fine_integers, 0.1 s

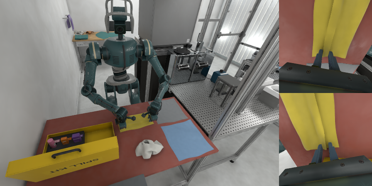R 462 -107 27, -29 -1 -96, 96 0 -29, 20. L 457 132 27, -28 0 -96, -96 1 28, 20. Base. Camera 1117 -199 843, -75 26 -60, 30 95 4
46217,-10673,2724,-20697,-20661,3097,2045,45677,13247,2682,20595,-20717,-2965,1983,0,0,0

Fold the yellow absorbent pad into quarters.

48037,-10641,2544,-21186,-21143,2191,2045,47439,13199,2542,21103,-21211,-2104,1983,0,-16,0
